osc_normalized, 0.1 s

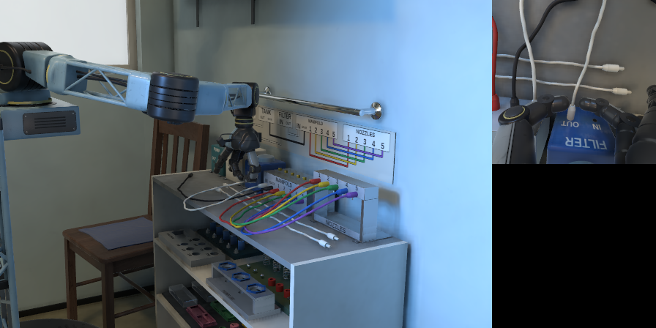R 687 -152 48, 0 0 -100, -2 100 0, 15, tips 0 -20 158, 30 124 157, 0 18 160, -30 124 157. Camera -269 -1702 491, 52 83 -21, 85 -53 0

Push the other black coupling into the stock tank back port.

[-0.073, 0.028, 0.091, 0.000, 0.001, 0.029, 0.81, 0.000, 0.000, 0.000, 0.000, 0.000, 0.000, 0.000, 0.000, 0.000, 0.000, 0.000, 0.000]
